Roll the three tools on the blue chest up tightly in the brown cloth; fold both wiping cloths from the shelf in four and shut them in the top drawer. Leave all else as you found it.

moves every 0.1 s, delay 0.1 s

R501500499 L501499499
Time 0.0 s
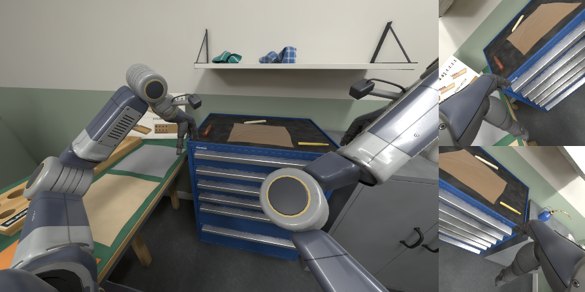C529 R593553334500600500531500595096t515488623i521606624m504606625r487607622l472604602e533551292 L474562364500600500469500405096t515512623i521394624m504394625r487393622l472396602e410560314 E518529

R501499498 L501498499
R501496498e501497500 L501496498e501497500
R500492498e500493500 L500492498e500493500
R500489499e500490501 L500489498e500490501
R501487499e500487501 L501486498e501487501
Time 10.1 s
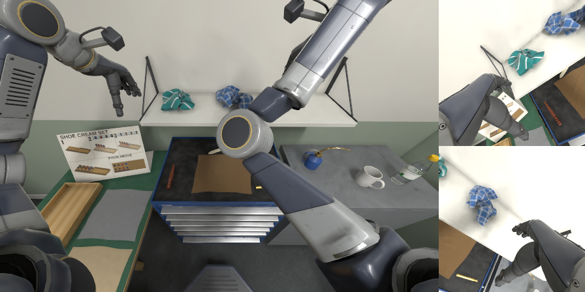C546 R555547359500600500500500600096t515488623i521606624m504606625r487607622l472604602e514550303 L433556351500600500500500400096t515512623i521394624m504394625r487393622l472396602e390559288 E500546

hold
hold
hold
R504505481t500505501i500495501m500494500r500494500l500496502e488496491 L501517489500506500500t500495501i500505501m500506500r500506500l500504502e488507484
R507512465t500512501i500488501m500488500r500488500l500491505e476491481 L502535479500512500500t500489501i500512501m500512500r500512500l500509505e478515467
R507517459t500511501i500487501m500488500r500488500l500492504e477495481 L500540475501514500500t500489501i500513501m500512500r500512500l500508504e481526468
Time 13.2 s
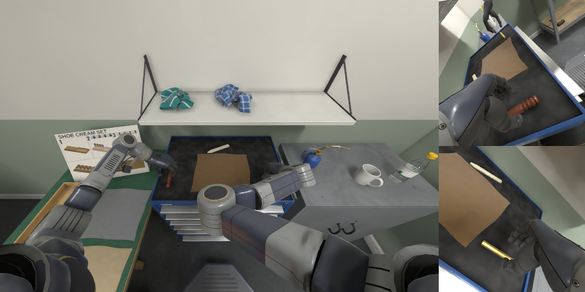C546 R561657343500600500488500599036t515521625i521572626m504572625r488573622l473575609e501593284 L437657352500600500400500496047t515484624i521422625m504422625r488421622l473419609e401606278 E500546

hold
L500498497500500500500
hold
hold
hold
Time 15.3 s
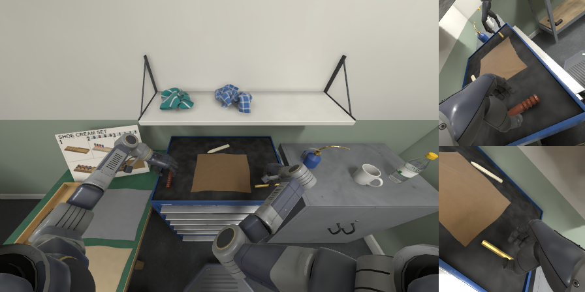C546 R561656343500600500487500599036t515521625i521572626m504572625r488573622l473575609e515621265 L437656352500600500400500496047t515484624i521422625m504422625r488421622l473419609e401606279 E500546

Re531524481
Re531521483
Re531517485
Re530514487
Re528511489
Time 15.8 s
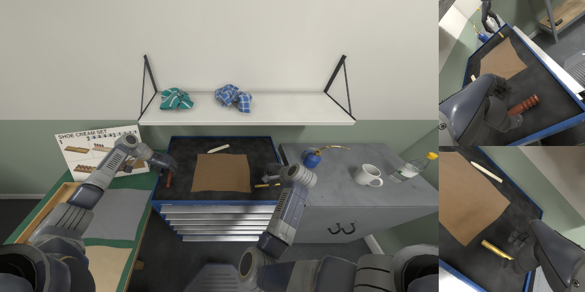C546 R561656343500600500487500599036t515521625i521572626m504572625r488573622l473575609e532632255 L437656352500600500400500496047t515484624i521422625m504422625r488421622l473419609e401606279 E500546

Re525508491
Re521506493
Re519505494
Re517503496
Re514502497
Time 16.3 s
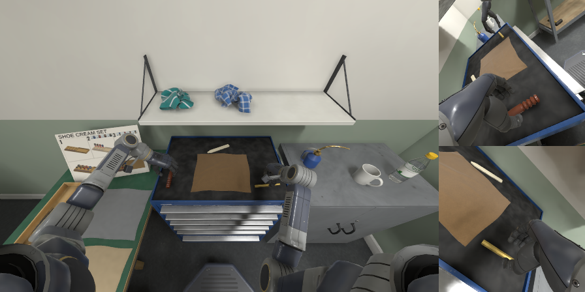C546 R561656343500600500488500599036t515521625i521572626m504572625r488573622l473575609e544636251 L437656352500600500400500496047t515484624i521422625m504422625r488421622l473419609e401606279 E500546

Re512502497
Re511502498
Re510501498
R501500498e509501498
Re506500500
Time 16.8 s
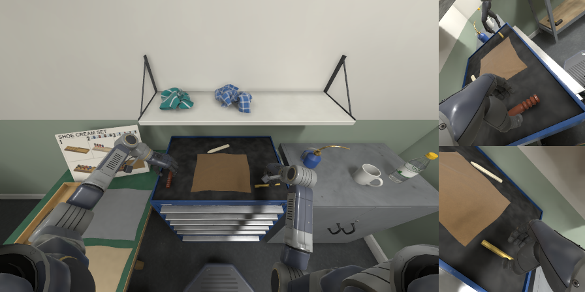C546 R561656343500600500488500599036t515521625i521572626m504572625r488573622l473575609e550637249 L437656352500600500400500496047t515484624i521422625m504422625r488421622l473419609e401606279 E500546

hold
hold
R500507500 L501505503
R500514501 L501511507
R501516500 L501514507
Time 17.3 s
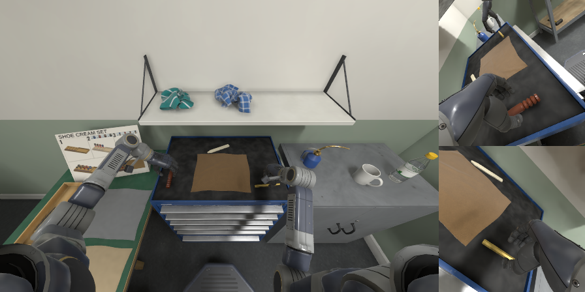C546 R561660344500600500488500599036t515521625i521572626m504572625r488573622l473575609e551637248 L437659354500600500400500496047t515484624i521422625m504422625r488421622l473419609e402605281 E500546

R501516500 L501515506
R501516499 L501516503
R500514499 L500515501
R500508498 L500508500
hold
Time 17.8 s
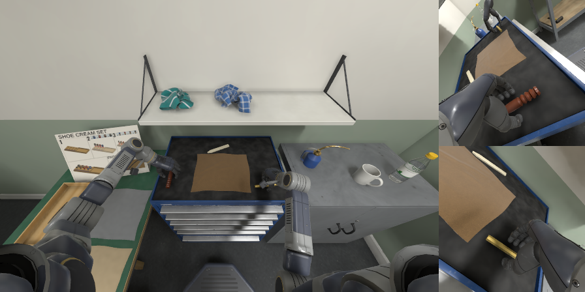C546 R561667344500600500487499599036t515521625i521572626m504572625r488573622l473575609e552637245 L437667356500600500400500496047t515484624i521422625m504422625r488421622l473419609e405607283 E500546

R501501499 L501499499
R501501499i500500499
Rt500505499i500494499m500496500r500496500l500496500 Lt500496500i500504500m500504500r500504500l500503500
Rt500506500m500495500r500495500l500495500 Li500505500r500505500l500504500
Ri500496500m500495500r500495500l500495500 Lt500496500m500504500r500505500l500504500
Ri500496500m500495500r500495500l500495500 Lt500496500i500504500m500504500r500505500l500504500
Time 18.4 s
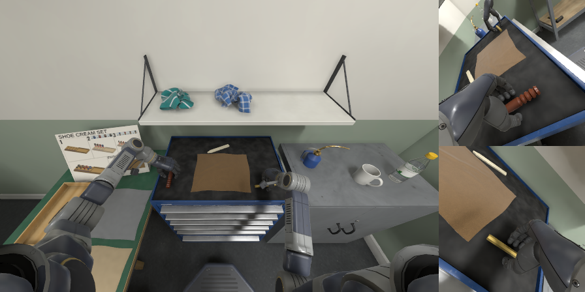C546 R561667344500600500487500599029t515524625i521567625m504568625r488568622l472570609e552637245 L437667356500600500400500496040t515481624i521426625m504426625r488425622l472423609e405607283 E500546

Rt500506500m500495500r500495500l500495500 Li500504500m500504500r500505500l500504500
Rt500507499i500496500m500495500r500495500l500495500 Li500504500m500504500r500505500l500504500
Ri500496500m500495500r500495500l500495500 Lt500497500i500504500m500504500r500505500l500504500
Rt500507499i500496500m500495500r500495500l500495500 Li500504500m500504500r500505500l500505500
Rt500505500i500496500m500495500r500495500l500495500 Lt500497500i500504500m500504500r500505500l500505500
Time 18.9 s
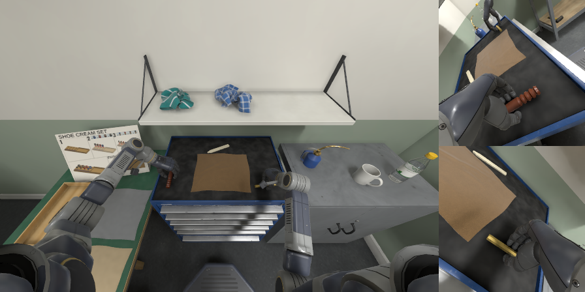C546 R561667344500600500487500599016t515530624i521561625m504560625r488561622l472563609e552637246 L437667356500600500400500496029t515477624i521432625m504432625r488433622l472429609e406607283 E500546

Ri500496500m500495500r500495500l500495500 Lt500497500i500504500m500504500r500505500l500505500
Rt500505500i500496500m500499500r500494500l500495500 Lt500497500i500504500m500504500r500505500l500505500
Rt500501499i500496500r500494500l500495500 Lt500497500i500504500m500504500r500505500l500505500
Rt500504499i500499500m500498499r500499499 Lt500497500i500504500m500504500r500505500l500506500
Rt501511497i500496499m500496499r500497499 Lt500496500i500505500m500504500r500505500l500506500
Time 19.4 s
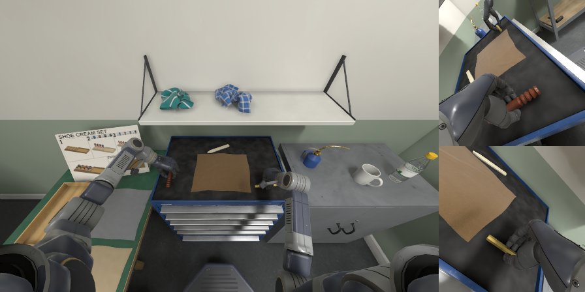C546 R561667344500600500487500599012t515531625i521557626m504558625r487555622l472555609e552637245 L437667356500600500400500496020t515473624i521438625m504438625r488440622l472437609e405607283 E500546

Rt501518494i500494497m500495498 Lt500501500i501500500m500504500r500503500l500506500
Rt502520494i499492497m500495498 Lt500497500i500501500m499500500r500501499l500502500
Rt501519494i499491497m500494498r501497499l500499500 Lt501489497i500504498m500500499r500502499
Ri499491497r501496498 Lt501482495i499508497m500502498
Lt501482495i499509497m501504498
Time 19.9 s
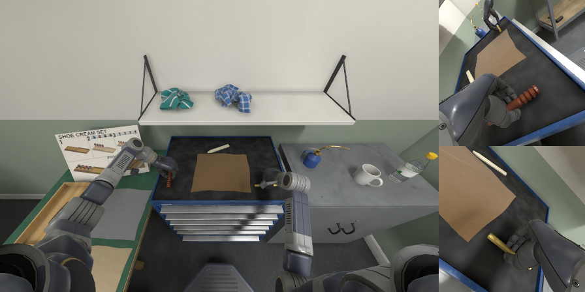C546 R561667344500600500487500599009t516533624i521558625m504556626r487554622l472554609e552637245 L437667356500600500400500496018t516471624i521438625m504439625r487442622l472442609e405607283 E500546

Rr500497499 Li499511497m500505499l500501500
Lr500503499
hold
hold
R501496499 L502484498500499500500
R501491499 L505470497500497500500e490494495
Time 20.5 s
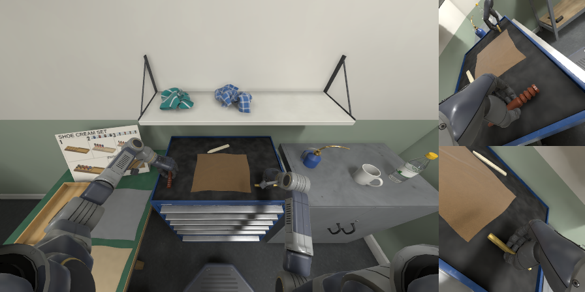C546 R561667344500600500487500599009t516533624i520558625m503556626r487554622l472554609e552637245 L437666356500600500400500496017t516471624i520439626m504440625r487443622l472443609e405606283 E500546

R501487499 L508474496500492500500
R500487499 L511486496500487500500
R500487500500501500500t499517494i500490496m501494497 L515493496500484500500t499484495
R499487501 L518494497500484500500
R499487503 L522495498500484500500
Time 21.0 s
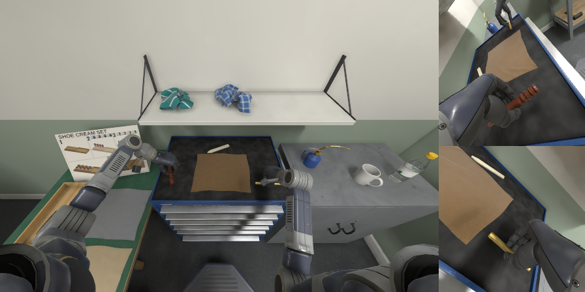C546 R561661344500600500488500599009t516533624i521558625m504556626r487553622l472554609e551637248 L443656355500600500403500474017t516471624i520439626m504440625r487443622l472443609e402609276 E500546

R499488503 L524496498500484500500
R499489503500501500500 L526496498501484500500e503507493
R499490503 L528496498501484500500
R500493501 L529496497500484499500
L529498498500484499500
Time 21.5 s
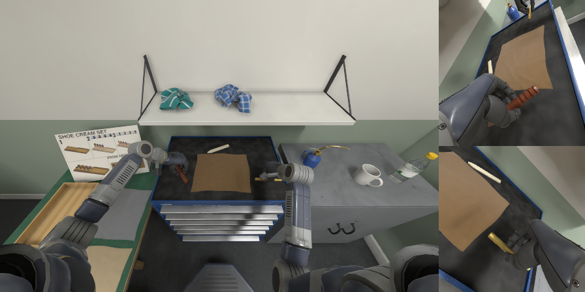C546 R560655346500600500489500599009t516533624i521558625m504556626r487553622l472554609e551636252 L457654354500600500416500446017t515471624i520439626m504440625r487443622l472443609e405614272 E500546

L529498498500484500500
L529498498500485500500
L530499499501484500500
L530500499500484500500
L533501498500484500500
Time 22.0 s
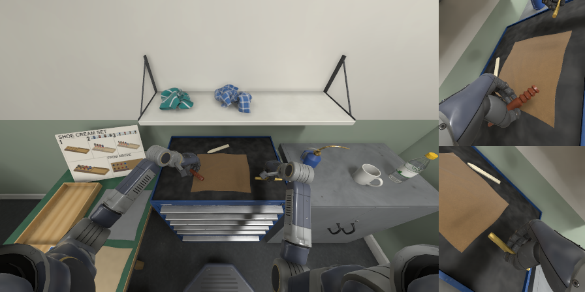C546 R560655346500600500489500599009t516533624i521558625m504556626r487553622l472554609e550636252 L473654354500600500436500423017t515471624i520439626m504440625r487443622l472443609e412619273 E500546

L536501499501484500500e519504513
L537502499501484500500
R500499499t498517494m500493496 L537503499500484500500t498484496m501504498
L536505499500484500500
L534505499500484500500
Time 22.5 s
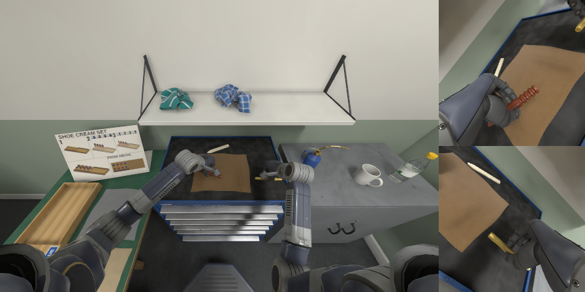C546 R560655346500600500489500599009t516533624i521558625m504556626r487553622l472554609e550636252 L493656354500600500462500407017t515472624i520439626m504440625r487443622l472443609e425621281 E500546

L530506498500484500500
L525509499501485500500
L517519499501489500500e517500506
L510526499500494500500e510502501
R499499499 L504518498e505502499
